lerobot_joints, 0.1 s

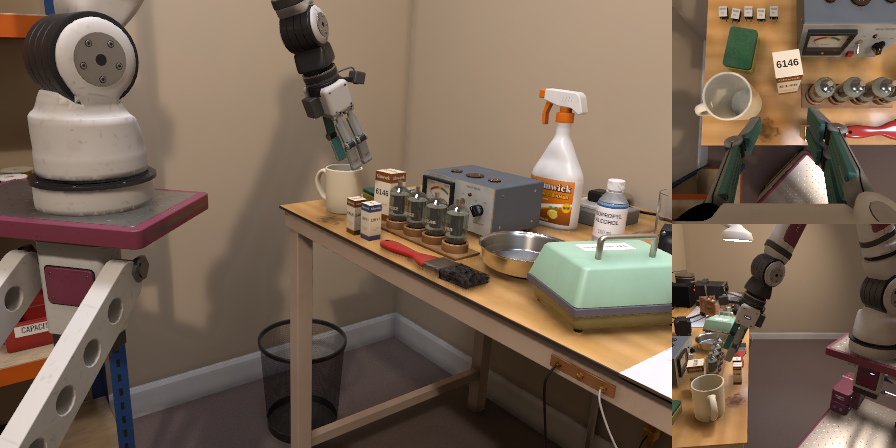R joints 33 23 -6 131 153 -2 35, 656 -299 142, 28 -29 -91, -71 -70 0, 57. Torso joints 379. Camera -411 -498 333, 94 19 -29, 21 -98 2
{"j1.pos": 32.6, "j2.pos": 22.8, "j3.pos": -5.8, "j4.pos": 131.5, "j5.pos": 153.0, "j6.pos": -2.2, "j7.pos": 34.8, "grip.pos": 48, "t1.pos": 379.3}

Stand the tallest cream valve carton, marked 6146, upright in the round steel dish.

{"j1.pos": 33.4, "j2.pos": 26.3, "j3.pos": -5.8, "j4.pos": 128.7, "j5.pos": 152.7, "j6.pos": -1.3, "j7.pos": 34.9, "grip.pos": 48, "t1.pos": 379.3}
